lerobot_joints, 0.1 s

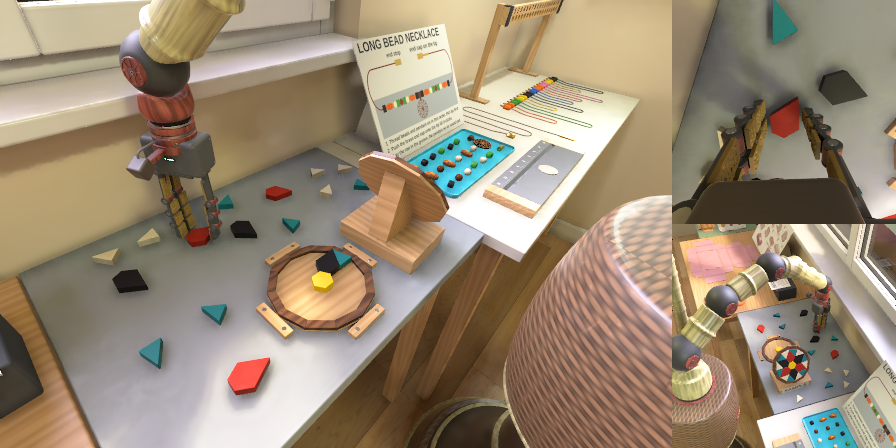R joints -47 55 14 63 0 46 83, 536 551 788, 0 0 -100, -58 -81 0, 46. Torso joints 223. Camera 7 527 1202, 69 -33 -64, -39 -92 5
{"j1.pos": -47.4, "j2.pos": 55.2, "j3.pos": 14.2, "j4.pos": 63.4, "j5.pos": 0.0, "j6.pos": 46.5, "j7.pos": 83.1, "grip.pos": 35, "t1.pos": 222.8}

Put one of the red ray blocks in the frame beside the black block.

{"j1.pos": -47.4, "j2.pos": 55.1, "j3.pos": 14.2, "j4.pos": 63.5, "j5.pos": 0.0, "j6.pos": 46.4, "j7.pos": 83.1, "grip.pos": 25, "t1.pos": 222.9}
